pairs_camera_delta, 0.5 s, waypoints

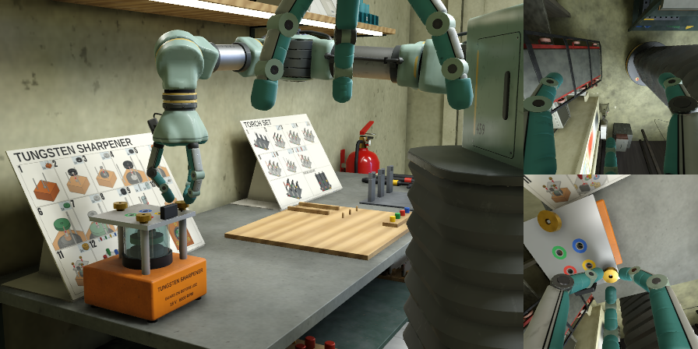R -141 35 1073, 0 99 16, 98 -3 18, 26, tips 0 -21 147, 18 11 147, -18 11 146. L 74 -67 484, 1 99 16, 2 -16 99, 142, tips 0 82 147, 71 -41 147, -71 -41 147. Base. Camera 397, 0 -99 -16

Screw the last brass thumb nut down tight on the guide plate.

R: position x=+0 y=+1 z=-1 rotation rx=-0.2 ry=-69.8 rz=-11.4 grip=+1 index index_x=+0 index_y=+0 index_z=+0 middle middle_x=+0 middle_y=+0 middle_z=+0 | L: position x=+0 y=+0 z=-1 | base forward=+0 left=+0 turn_left=+0.0
